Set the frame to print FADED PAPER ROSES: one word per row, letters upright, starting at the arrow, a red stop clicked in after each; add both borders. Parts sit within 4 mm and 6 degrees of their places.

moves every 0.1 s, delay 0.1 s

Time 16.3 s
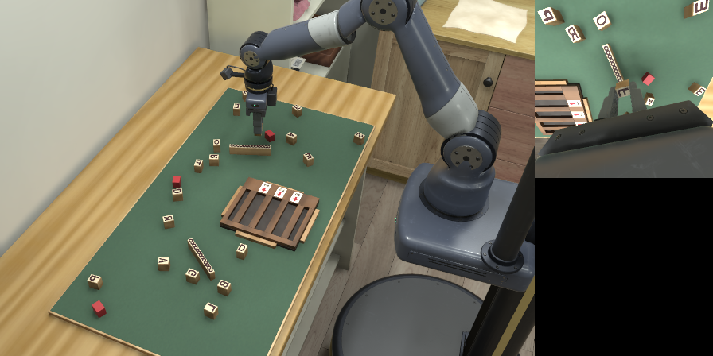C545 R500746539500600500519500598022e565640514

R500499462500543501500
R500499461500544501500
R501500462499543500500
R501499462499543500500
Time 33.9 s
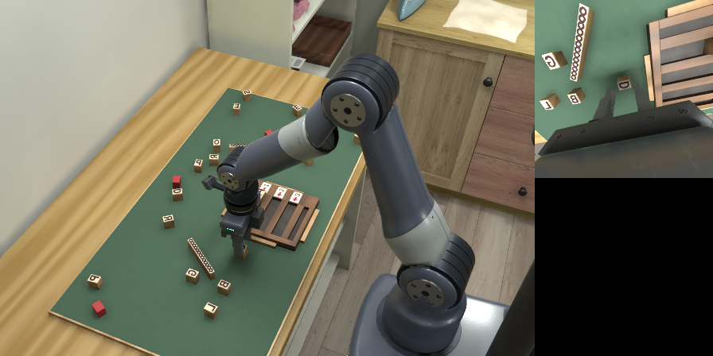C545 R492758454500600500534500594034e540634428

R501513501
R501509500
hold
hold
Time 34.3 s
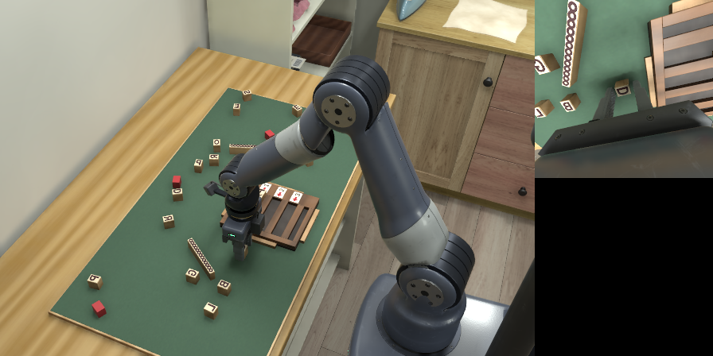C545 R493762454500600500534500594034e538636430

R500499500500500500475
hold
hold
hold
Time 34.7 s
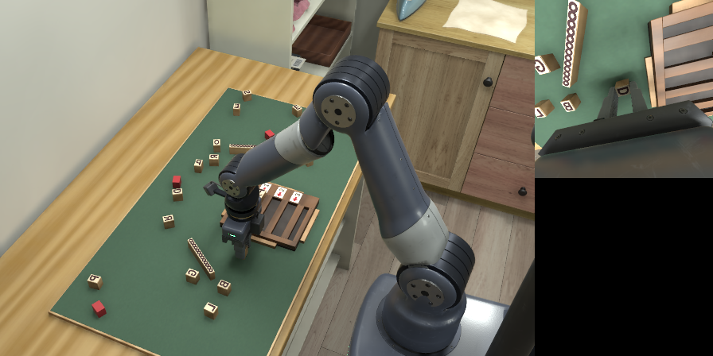C545 R493762454500600500534500594023e537636430

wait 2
R501495500
R501489500
R501483501500502500500
R501478502500504500500
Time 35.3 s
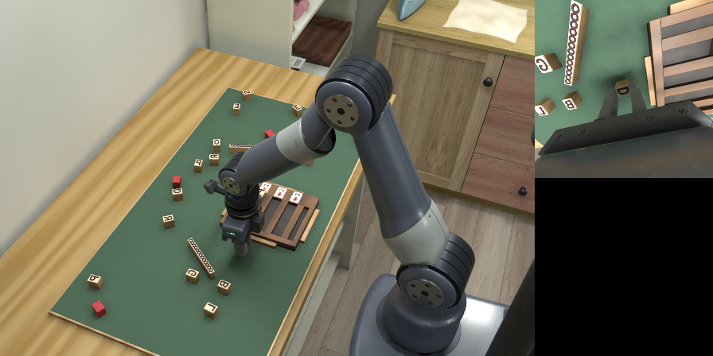C545 R493760454500600500534500594022e539635429

R502477508500511500500
R503478514500520500500
R504484521499530500500
R504491527500538500500
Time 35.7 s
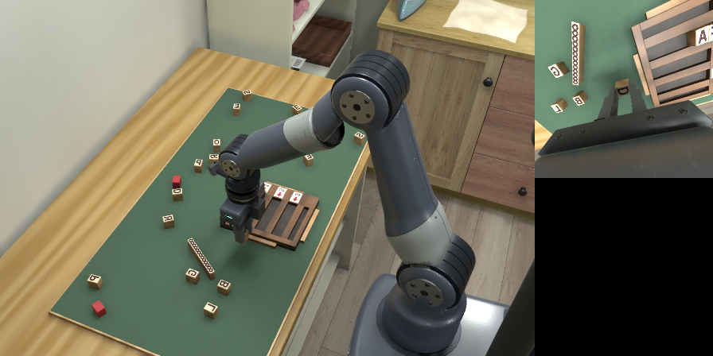C545 R493750457500600500550500587022e545632427

R505497530500542500500
R505499530500544500500
R505499530500544500500
R505500530501543500500
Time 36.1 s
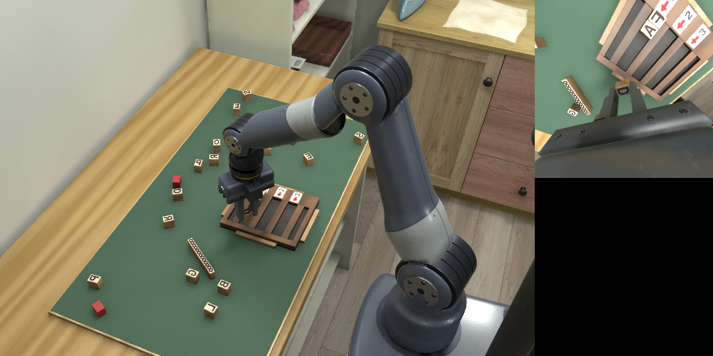C545 R495748470500600500591500542022e545633433

R505502528501541500500
R504504526500538500500
R503506521500530500500
R503509513500520500500
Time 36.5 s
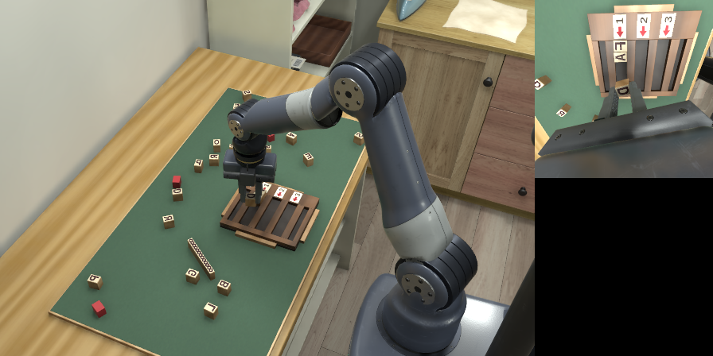C545 R496749482500600500598500481022e544636439

R502510506501511501500
R501510502
R501508500
R501505500
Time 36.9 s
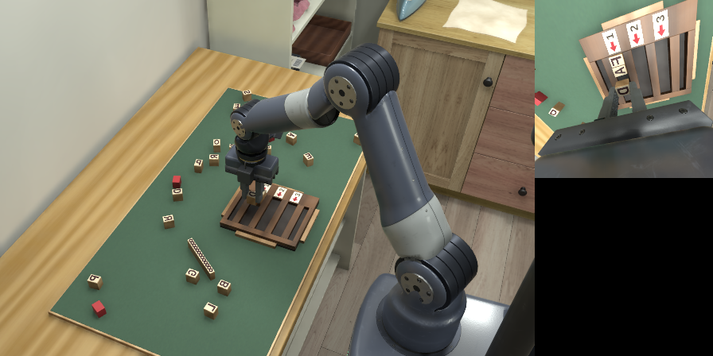C545 R497753486500600500592500462022e543638443

R500502499
hold
hold
hold
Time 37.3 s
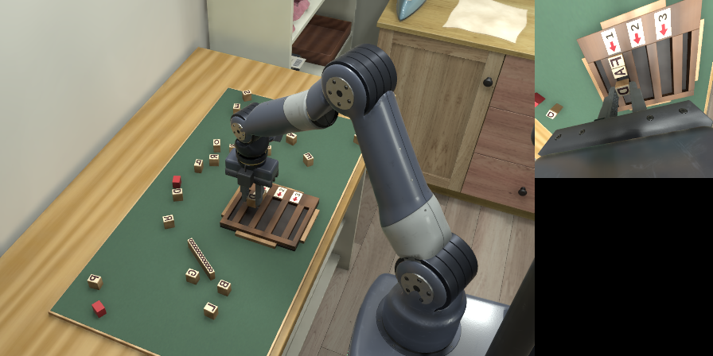C545 R497755486500600500593500462022e542639443

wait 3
R503503502
R504506504500501500500
R503507504
R501507502
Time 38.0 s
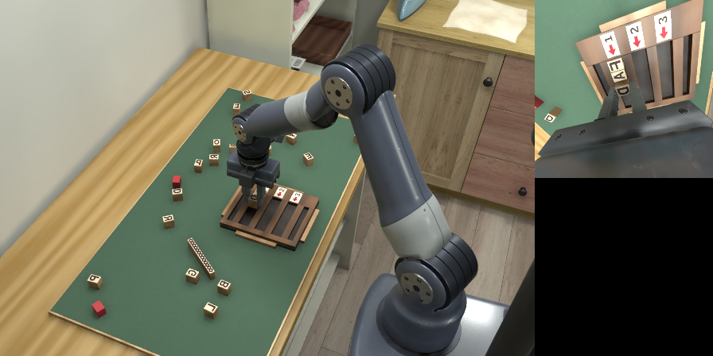C545 R498757487500600500592500462022e542639444

R501508501
R501508501
R501505501
R501501500
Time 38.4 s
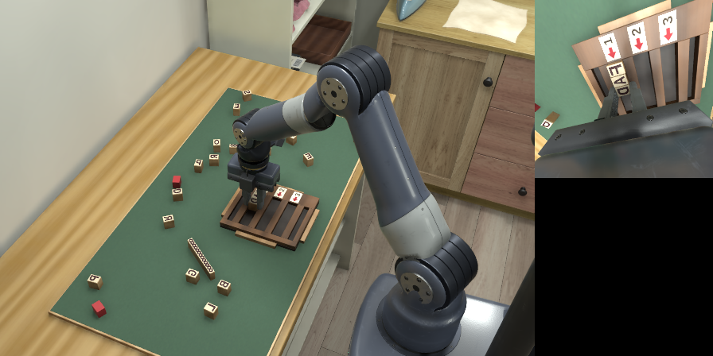C545 R498760487500600500592500461022e540641446

R501501500500500500500
hold
R501501500500500500510
R501501500500500500507
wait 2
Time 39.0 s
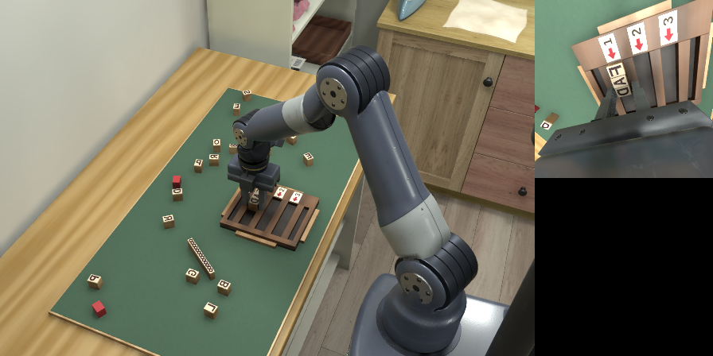C545 R498760488500600500592500461029e540641446

R500497499
R500492500
R501486501
R505480505500502500500
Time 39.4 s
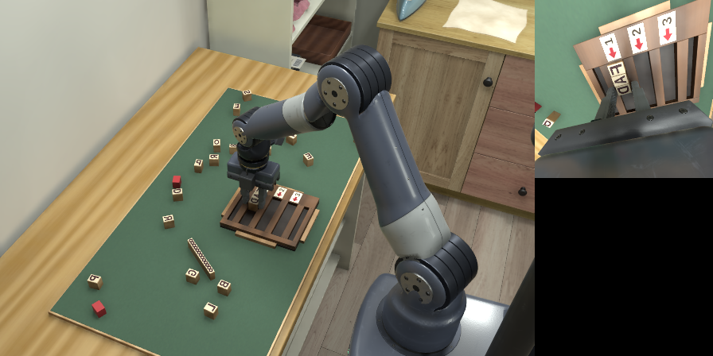C545 R498758488500600500592500461029e541641446

R510478510500506500505
R518484520500511500500
R526492531500515500500
R533497539500519500500
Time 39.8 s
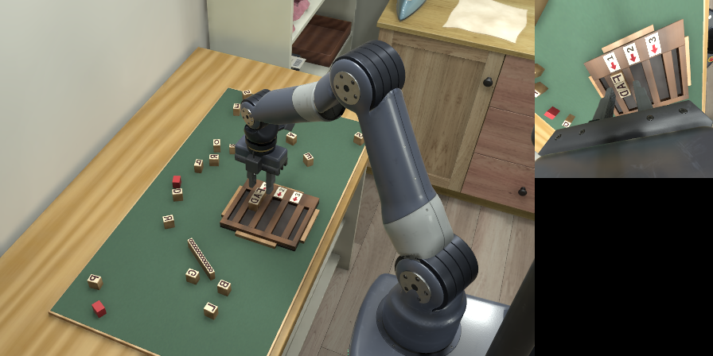C545 R503751494500600500587500451034e546638445

R536499542500521500500
R538500544500522500500
R537501544500521500500
R535504542501520499500
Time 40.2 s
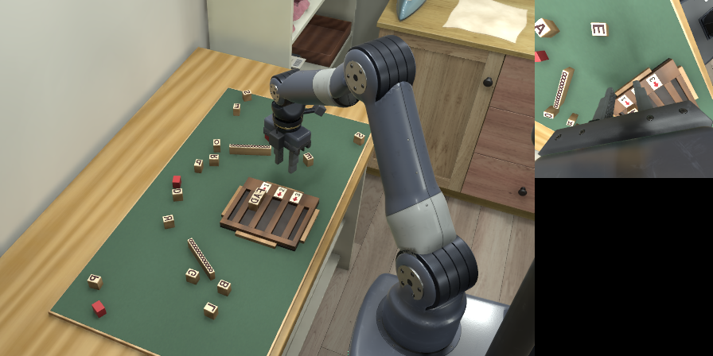C545 R518751513500600499567500426034e552640454

R533507539501519499500
R525508529500515500500
R517508519500510500500
R508507509501505500500
